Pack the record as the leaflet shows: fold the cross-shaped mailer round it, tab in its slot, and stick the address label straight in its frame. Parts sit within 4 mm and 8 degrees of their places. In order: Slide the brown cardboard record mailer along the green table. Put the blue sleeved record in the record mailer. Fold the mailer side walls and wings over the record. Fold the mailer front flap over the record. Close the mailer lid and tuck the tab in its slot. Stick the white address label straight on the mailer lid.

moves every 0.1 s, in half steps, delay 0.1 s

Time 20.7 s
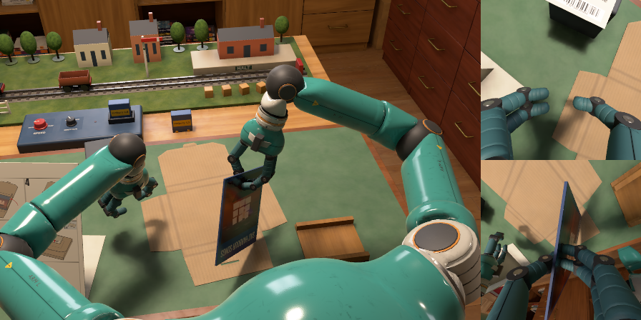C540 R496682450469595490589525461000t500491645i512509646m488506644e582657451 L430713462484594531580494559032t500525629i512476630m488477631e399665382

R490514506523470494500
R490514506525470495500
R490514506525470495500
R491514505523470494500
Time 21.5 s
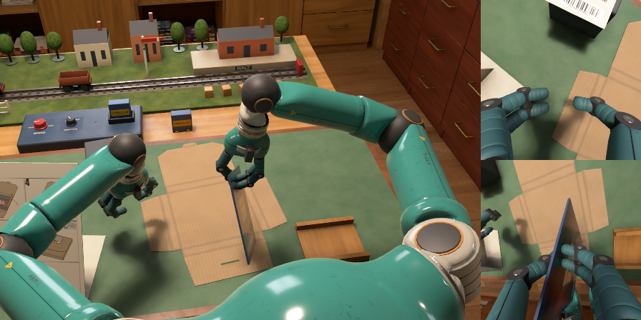C540 R492683452481598510598518513000t500491645i512508645m488508644e573653452 L430713462484594531580494559032t500525629i512476630m488477631e398665382

R493512504522472492500
R493510504522472492500
R491510505522470492500e497472500
R491510505521470490500m500483494e497468500
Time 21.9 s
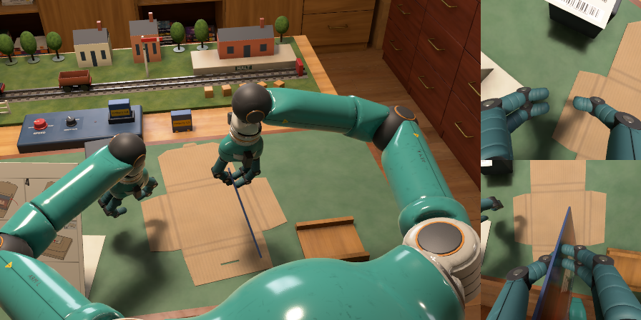C540 R490684453485596522593507536000t500492644i512508645m488508644e570651452 L430713462484594531580494559032t500525629i512476630m488477631e398665382

R494508505522472489500e494482500
R493508504522472489500e489490499
R493508504522474489500
R493508504521474488500
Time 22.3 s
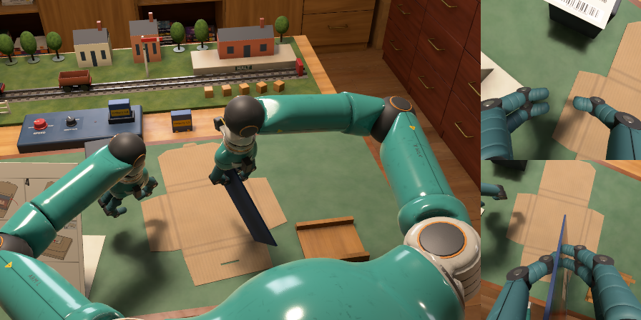C540 R488685455487593534583491555000t500493643i512509646m488508645e567645452 L430713462484594531580494559032t500525629i512476630m488477631e398665382

R491508505521472488500i500478488m500482492
R492508506522472486500
R494506505522474486500
R493506504522474486500
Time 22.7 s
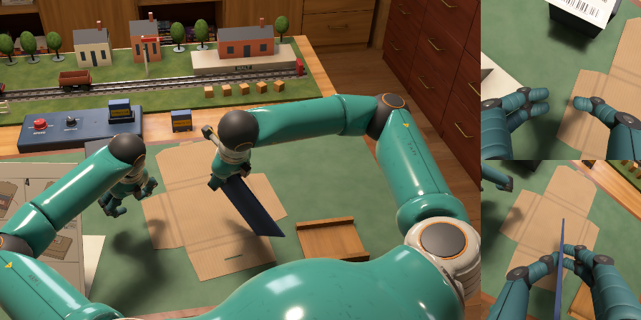C540 R486686456489588546568473568000t500494643i512509646m488508645e564643452 L430713462484594531580494559032t500525629i512476630m488477631e398665382

R493504504523474484500
R493502504523476484500
R493504504523476484500
R497504503515484487500t500526483i500477488m500480491
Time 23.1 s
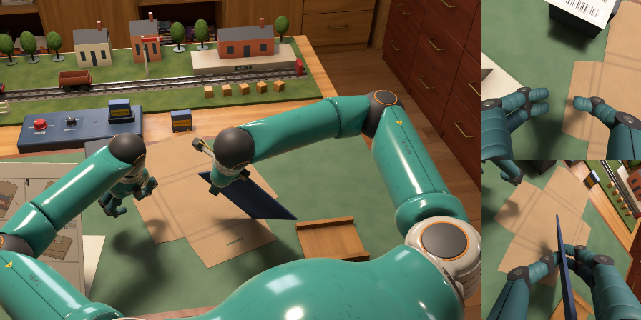C540 R485686457489580559550453573000t500495642i512509646m488509646e561641451 L430713462484594531580494559032t500525629i512476630m488477631e398665382

R498502501506494495500
R500500500
hold
Ri500477487m500479489
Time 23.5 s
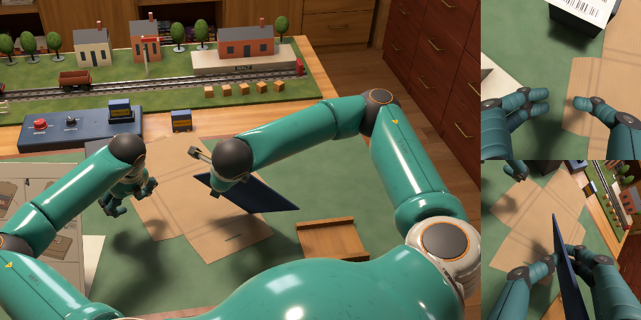C540 R484687457489576564541445573000t500495642i512509646m488510646e559640451 L430713462484594531580494559032t500525629i512476630m488477631e398665382

R498502501506492495500
R495504504515482487500
R493504504520478483500
R493502504523476481500
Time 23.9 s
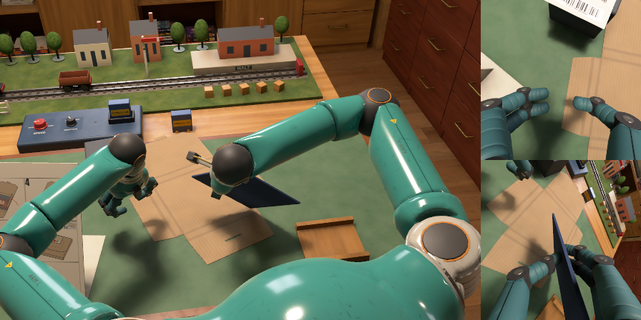C540 R484687458488572568532438572000t500495642i512509646m488510646e558640451 L430713462484594531580494559032t500525629i512476630m488477631e398665382

R494502502523476481500
R495504504521476482500
R495504504521476482500
R495504504521476482500
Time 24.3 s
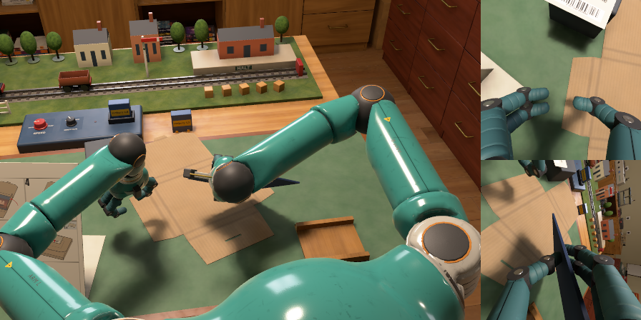C540 R482688459484562577509423563000t500495642i512509646m488509646e556637450 L430713462484594531580494559032t500525629i512476630m488477631e398665382

R494504505521476482500
R494504505521476482500
R497502503515484487500
R498502501506494495500
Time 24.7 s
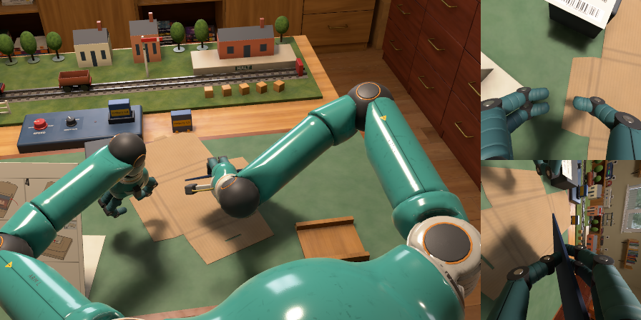C540 R481688460477551583488414550000t500495642i512509646m488509646e555636450 L430713462484594531580494559032t500525629i512476630m488477631e398665382

R500500500
hold
hold
R498500504500490500500
R499500511497476500500t500525484m500478489
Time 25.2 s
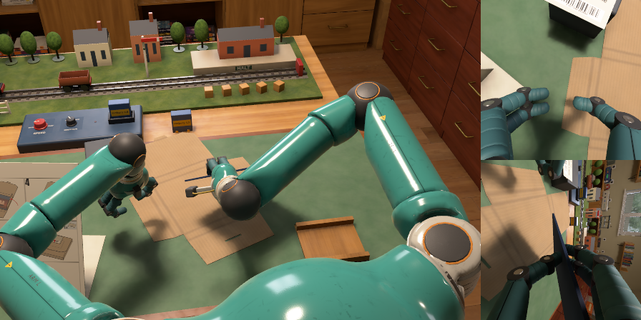C540 R481688460477550583486414548000t500495642i512509646m488509646e554635450 L430713462484594531580494559032t500525629i512476630m488477631e398665382

R499498514496470498500
R499498514496468498500
R499498514497468500500
R500498516496468501500
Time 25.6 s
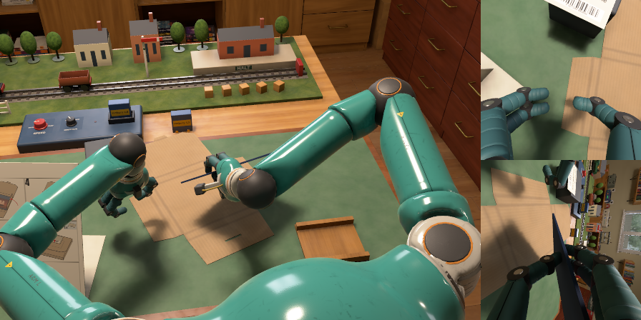C540 R480688463461552576476415546000t500495642i512509646m488509646e566633451 L430713462484594531581494559032t500525629i512476630m488477631e398665382

R499498514494468500500
R496500514496468498500
R494500515496468498500e546486490
R494500515497468500500
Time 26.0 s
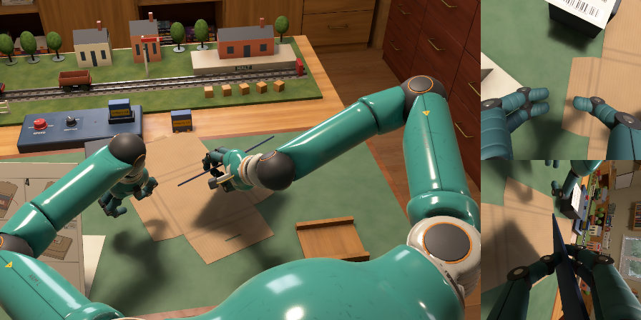C540 R479688466444555563465416542000t500495642i512509646m488509646e579632450 L430713462484594531581494559032t500525629i512476630m488477631e398665382

R492498515497468500500
R490506513496468498500
R486500514497468500500
R486504514494468500500
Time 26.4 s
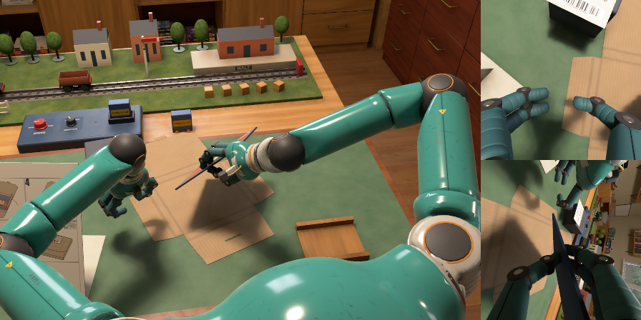C540 R477688469432557546454418534000t500495642i512509646m488509646e587630448 L430713462484594531581494559032t500525629i512476630m488477631e399665382

R483506511494468500500
R481506511497468500500
R479506510497468500500
R478506511496470501500
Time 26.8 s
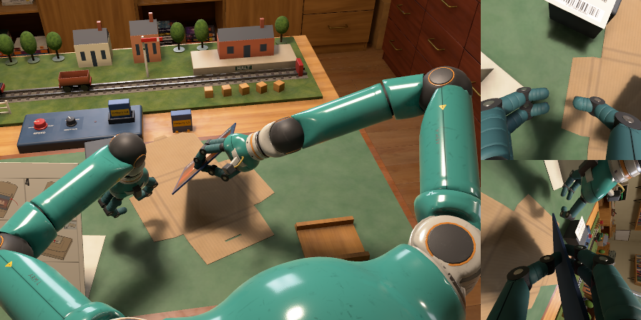C540 R473690471423559526446419524000t500495642i512509646m488509646e585625447 L430713462484594531580494559032t500525629i512476630m488477631e399665382

R477502516497472500500e393412469
R479500518497470500500t500524485m500478488
R480506514496468498500
R479508512496468498500e442514502
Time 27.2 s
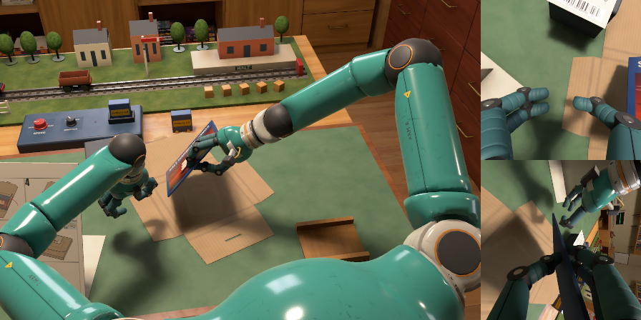C540 R468691474419559506442420513000t500495642i512509646m488509646e565609442 L430713462484594531580494559032t500525629i512476630m488477631e398665382

R485508507497476497500e468524509
R494506502e487514506
R499502498500498500500e500502500
Re503500500
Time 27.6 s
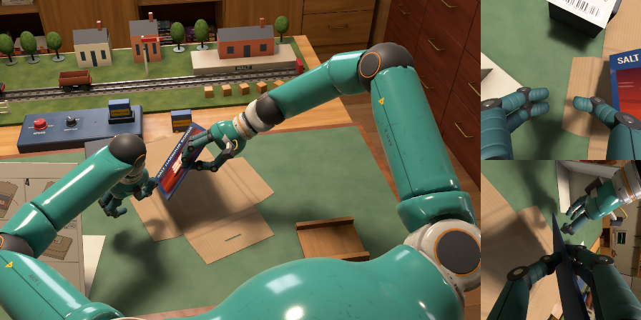C540 R465693475421561491439421505000t500495642i512509646m488509646e557612442 L430713462484594531580494559032t500525629i512476630m488477631e399665382

hold
hold
hold
R504520499
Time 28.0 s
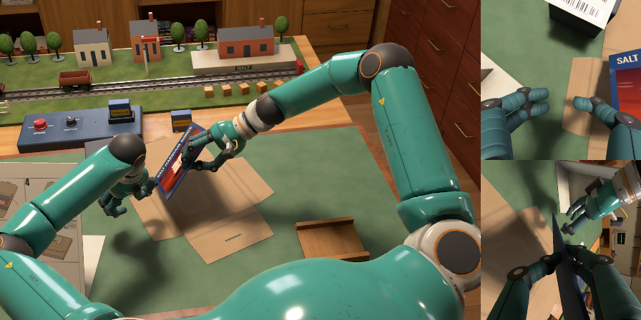C540 R465692475421560491439421504000t500495642i512509646m488509646e557612442 L430713462484594531580494559032t500525629i512476630m488477631e398665382

R510540497e518532519
R523546496
R533542499
R536544496
